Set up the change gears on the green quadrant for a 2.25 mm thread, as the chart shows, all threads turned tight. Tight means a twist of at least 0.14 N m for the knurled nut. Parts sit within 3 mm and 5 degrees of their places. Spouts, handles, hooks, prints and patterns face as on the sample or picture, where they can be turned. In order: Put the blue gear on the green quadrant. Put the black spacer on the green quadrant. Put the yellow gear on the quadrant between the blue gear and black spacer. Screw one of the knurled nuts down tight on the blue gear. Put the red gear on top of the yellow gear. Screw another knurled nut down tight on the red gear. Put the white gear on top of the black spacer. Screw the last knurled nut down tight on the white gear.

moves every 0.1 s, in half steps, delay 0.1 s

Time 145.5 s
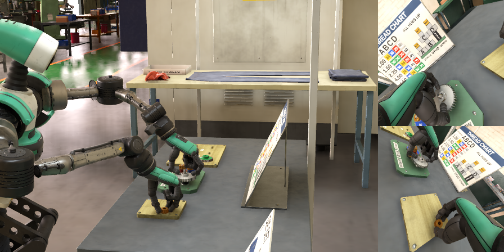C513 R482646625500600499588501548017t515530624i523562625m507563625r490541566l478539560e402593553 L497642685501600501403500525022t516479607i517428608m506456572r490459563l478460556e430585765

Lr500500502l500500502
Rt501511497r500500497l501500497 Ll500500502
R500492500500496500500m500494498r500500497l500500498 L500494502
R500482502500494500500l500500498 L500486502500498500500r500500501
R500466500500488500500r500500497l500500498 L500470502500496500500
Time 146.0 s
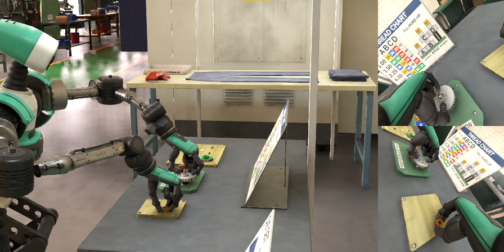C513 R482645626500600499587501549015t515532624i523562625m506563625r490540561l479540556e402593553 L498641685501600501403500525021t517478606i517428608m506456574r490459565l478460559e430585765

R498450502500482500500 L498452504500494500500
R501434510500476500500t500510497r500501497l500501498 L494438519500492500500l501501501
R505426527500470500500 L489432543500492500500
R513446560502466500500 L481446570500492502500e463474554
R522474589502462502500r499501498l500501498 L475464594500490502500e452482565
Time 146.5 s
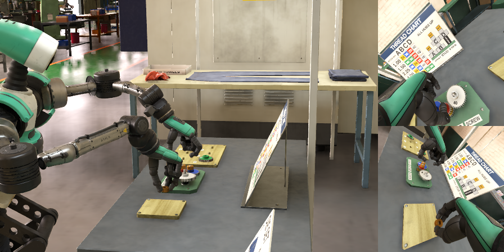C513 R483629630500600499575501567015t515532624i524562625m506563625r490541558l479540553e405591554 L496626692501600501402501518021t517478606i517428608m506456574r490459566l479461560e428580768

R526494604500462502500t501511497i499495499 L473476606500488500500e441494571
R526498606500462500500t501512497i499494499m500493498 L473480606500490500500e435498569
R524498606500462498500t501513496i499493498m500493497r500501499 L471478605500490502500e432500562
R524498604500462498500t501515496m500492497 L471476603500490502500e429502558
R524500604500462500500 L471478603500490500500e428500550
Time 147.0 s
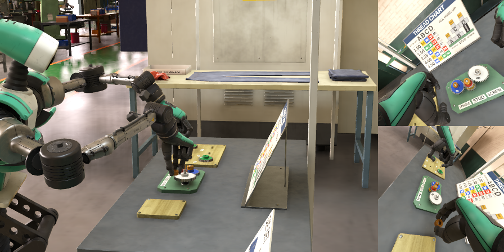C513 R490628658499600499546501589014t515532624i524561625m506562625r490542556l478541551e426594571 L488620720500600500400500508021t517478606i517428608m506456574r490459566l479461560e412578787

R522500601502462500500r500501500 L471480605500488500500
R520500589502468498500t501515495 L471478605500488502500
R515504572500474498500 L472478601500490502500
R512510548500480500500 L475478590500492500500
R507516527502488500500 L479482574500492500500
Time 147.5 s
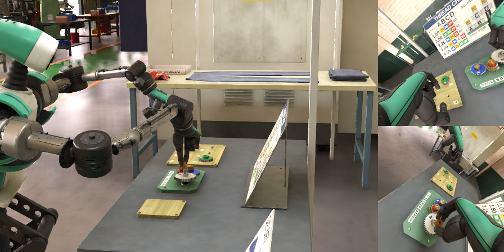C513 R495629681499600499517501599014t515533624i524561625m506562625r490543556l478541551e440595594 L481614748501600500400501498021t517478606i517428608m506456574r490459566l479461560e391579799

R503512510502494498500 L485488555502494500500
L489492539502496502500
L493494521
hold
hold
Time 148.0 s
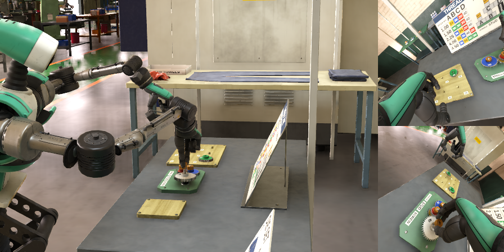C513 R496631684499600500512501599014t515533624i524561625m506562625r490543556l478541551e442596598 L478612759500600500400500494021t517478606i517428608m506456574r490459566l479461560e382581802

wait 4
R500500498
hold
hold
R498498500
hold
R500502498
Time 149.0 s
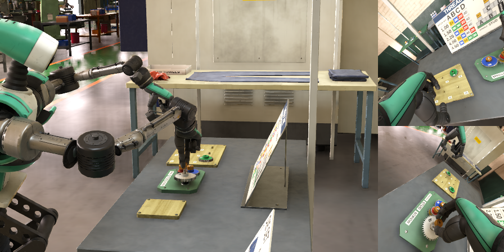C513 R496631683499600500513501599014t515533624i524561625m506562625r490543556l478541551e441597598 L478612759500600500400500494021t517478606i517428608m506456574r490459566l479461560e382580802

R502504498
R502506498e502496498
R502508498
R500508498
R500508500
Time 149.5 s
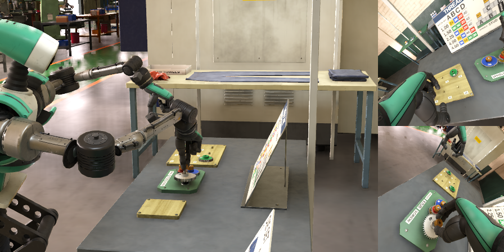C513 R496633683499600499513501599014t515533624i524561625m506562625r490543556l478541551e442596598 L478612759500600500400500494021t517478606i517428608m506456574r490459566l479461560e382581802

R500508500
R500508500
R500508500t500514496i499493498m500491496
R498508500500504500500
R498504500500536500500
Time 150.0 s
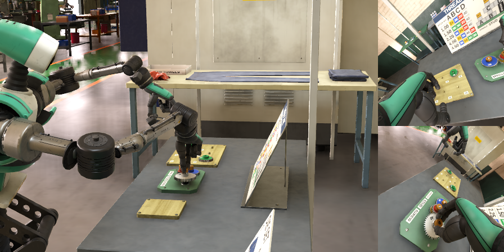C513 R496635683499600500513501599014t515533624i524561625m506563625r490543556l478541551e441598598 L478612759500600500400500494021t517478606i517428608m506456574r490459566l479461560e382581802

R500502498498574502500
R498502498498594502500
R498504498500598500500e493502487
R500504498500600500500
R500504498498606500500
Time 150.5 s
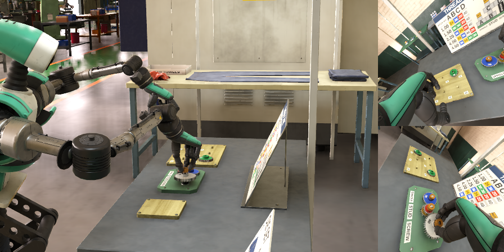C513 R496635683499600499569501573014t514533624i524561625m507563625r490543556l478541551e439596592 L478612759500600500400500494021t517478606i517428608m506456574r490459566l479461560e382581802

R500502498498584500500
R500502496500542498500
hold
hold
hold
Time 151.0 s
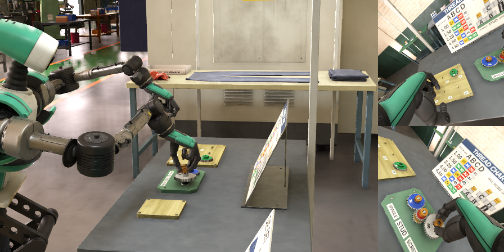C513 R496635683500600500597500524014t515533624i524561625m507562625r490543556l478541551e441597598 L478612759500600500400500494021t517478606i517428608m506456574r490459566l479461560e382581802

R502502496498500502500t501507498i499496499m499496499
R504500498t499500500i500500501m500499500
R510500499498502502500t500499500i500501500m500501500
R518500502496504500500t500499500i500502500m500502500
R523500513t500500499i500503499m500503500
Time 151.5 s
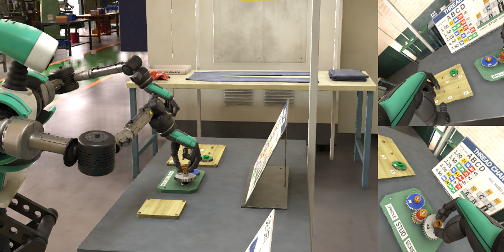C513 R497635683499600499597502523019t515528625i524562626m507562625r490543556l478541551e442596599 L478611759500600500400500494021t517478606i517428608m506456574r490459566l479461560e382581802

R522500521t500502499i500504500m500504500
R522502519t501500498i500508500m500509500r500498503l500500502
R520502515i500507500m500507500r500497504l500499503
R522502505t500507498i500505500r500498507l501498506
R523500497t498508498
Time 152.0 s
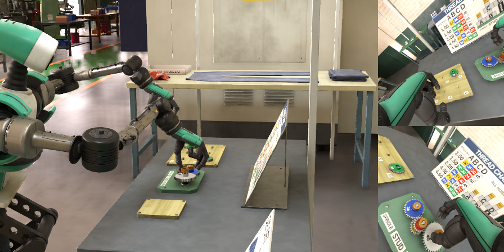C513 R502635688499600498597502522040t517516625i524570625m507572625r490541559l478541553e443596605 L478612760500600500400500494021t517478606i517428608m506456574r490459566l479461560e382581802

R520498488t496508498r500499503l500500503
R514498482t494505499r500500502l500500502
R509500477500500500500t491503500r500500502l500500502
R503498476t490498501r500500502
R492500479t492495501
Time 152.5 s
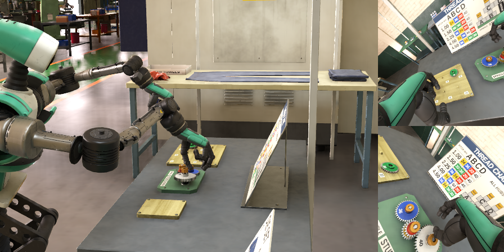C513 R506635685499600498598501522027t516530622i524571625m507572625r490540565l478539559e443596605 L478612759500600500400500494021t517478606i517428608m506456574r490459566l479461560e382581802

R486500486t495493501r500500501
R483500494t498492501
R482500500t501493501
R483500508t503494501e500494498
R486500512t504495501
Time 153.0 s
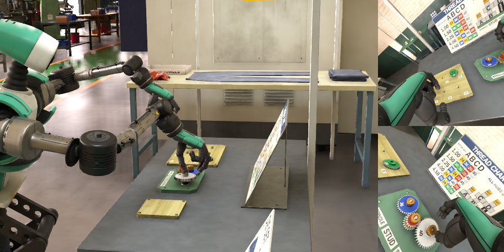C513 R503636682499600498598501522034t509523623i524571625m507572625r490540566l478539559e442596601 L478612759500600500400500494021t517478606i517428608m506456574r490459566l479461560e382581802

R492498519t506498501
R497500522t507501501
R506500521t508504501
R512500516t507507500
R519500508t504509500
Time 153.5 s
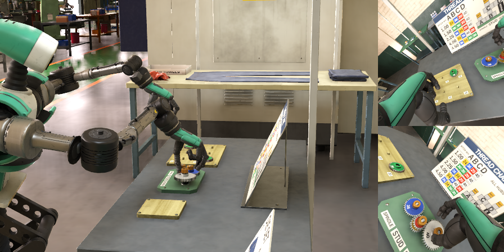C513 R501635687499600498597502522043t516514625i524571625m507572625r490540566l478539559e443596604 L478612759500600500400500494021t517478606i517428608m506456574r490459566l479461560e382581802

R520500500t501510499
R519500492t498509499
R516500486t496506499
R511500479t494503499
R503500476t492500500
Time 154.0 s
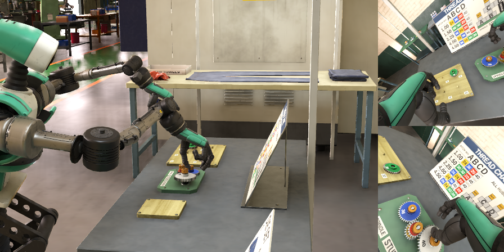C513 R505636686499600498598501522030t521527624i524571625m507572625r490540566l478539559e444596606 L478612760500600500400500494021t517478606i517428608m506456574r490459566l479461560e382581802

R494500479t492496500
R488502484t494493501
R483502490t496491501
R480502496t499490502
R481500506t501490501
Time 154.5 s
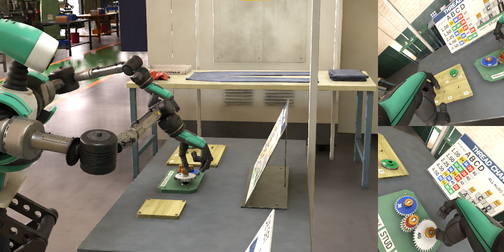C513 R504636682499600498598501522030t511527623i524571625m507572625r490540566l478539559e442596601 L478612759500600500400500494021t517478606i517428608m506456574r490459566l479461560e382581802

R482500512t503492501
R488500519t505495501
R495500522t507499501
R504500521t507502500
R510500517t506506500
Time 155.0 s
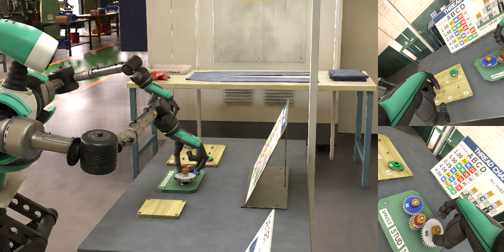C513 R501636685499600498597502522043t512514625i524571625m507572625r490540566l478539559e443597603 L478611759500600500400500494021t517478606i517428608m506456574r490459566l479461560e382581802

R517500510t504508500
R518500502t501509499
R519500494t498509499
R518500488t496508499e501492494
R512500481t494505499
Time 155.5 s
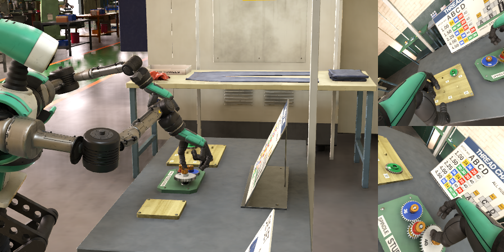C513 R504636688499600498598502522035t522522624i524571625m507572625r490540566l478539559e444596606 L478612760500600500400500494021t517478606i517428608m506456574r490459566l479461560e382581802

R505500474t492502499
R497498475t492498500
R488500480t493495501
R483502488t495492501
R480502496t498492501
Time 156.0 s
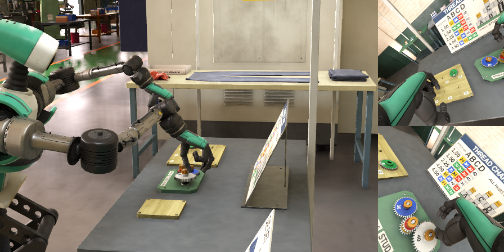C513 R505636682499600498598501522028t513529623i524571625m507572625r490540566l478539559e443596602 L478612759500600500400500494021t517478606i517428608m506456574r490459566l479461560e382581802

R481500504t501492501
R485500510t503493501
R488500517t505495501
R491500521t507498501
R502498520t507502501
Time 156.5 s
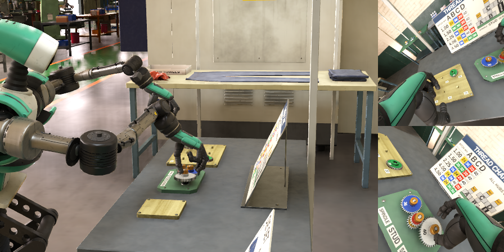C513 R501636683499600498597502522040t509517624i524571625m507572625r490540566l478539559e442596601 L478612759500600500400500494021t517478606i517428608m506456574r490459566l479461560e382581802

R510500519t507505501
R515500512t505507500
R519500506t505510500
R522498499t503513499
R521498494t501516498
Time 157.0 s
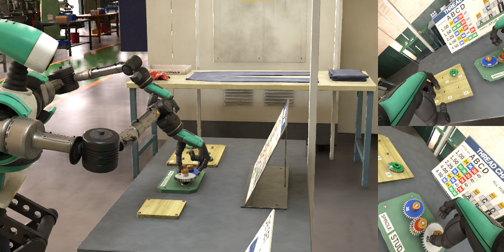C513 R503636687498600498597502522047t518510626i524571625m507572625r490540566l478539559e443596605 L478611759500600500400500494021t517478606i517428608m506456574r490459566l479461560e382581802

R517500494t499520498
R513500493t495520497
Rt493519497
Rt492514497
R505498495t493506499
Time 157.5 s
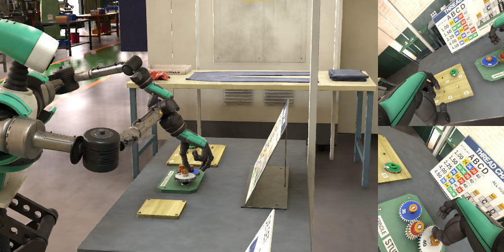C513 R505636687499600498598502522027t518530623i524571625m507572625r490540566l478539559e444596606 L478612760500600500400500494021t517478606i517428608m506456574r490459566l479461560e382581802

R505496489500498498500t498493501
R508496481502498496500t500490502
R503498478t501490502
R494498481
R487500488t501495501
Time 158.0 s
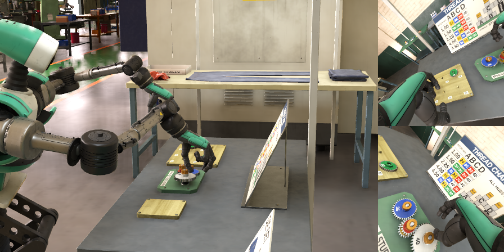C513 R506636682500600499597500523032t514525624i524571625m507572625r490540566l478539559e443597602 L478612759500600500400500494021t517478606i517428608m506456574r490459566l479461560e382581802

R482500496
R480500502t501495500e499494494
R481500510t501493501
R482500518t502489501
R485500522t504487502
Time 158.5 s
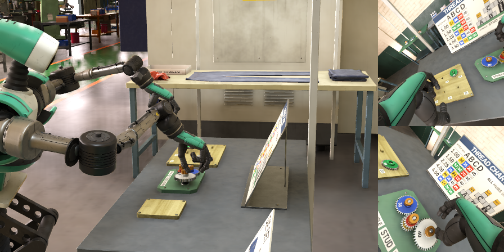C513 R503636682501600499597499522027t511530623i524571625m507572625r490540566l478539559e442596600 L478612759500600500400500494021t517478606i517428608m506456574r490459566l479461560e382581802

R491500525t508484503
R495500528t511483503
R501500524t515483503
R506502521t519484502
R506502515t522486502
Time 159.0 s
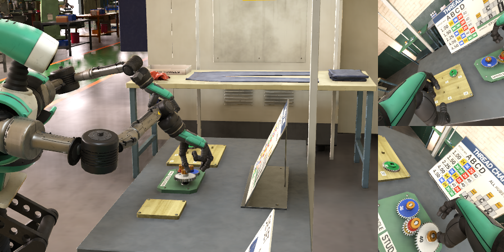C513 R505636684501600499597500523035t504522623i524571625m507572625r490540566l478539559e443596603 L478612759500600500400500494021t517478606i517428608m506456574r490459566l479461560e382581801

R505502507t524490501
R502502500t525494501
R498502496t525497500
R491502495t523500500
R486500496500498500500t520501500
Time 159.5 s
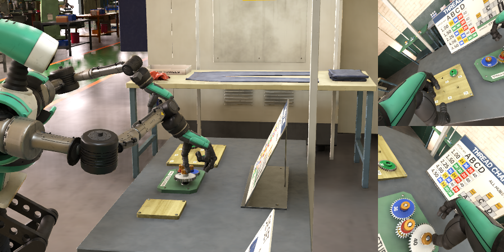C513 R507636682500600499597500524042t515515624i524571625m507572625r490540566l478539559e443596603 L478612759500600500400500494021t517478606i517428608m506456574r490459566l479461560e382581802

R486490502500486500500t516501500
R481480508500472500500t513500500
R460480511502464500500t511498500
R442490513502458500500t509497500e490498467
R456498511500436502500t503499500e489500471
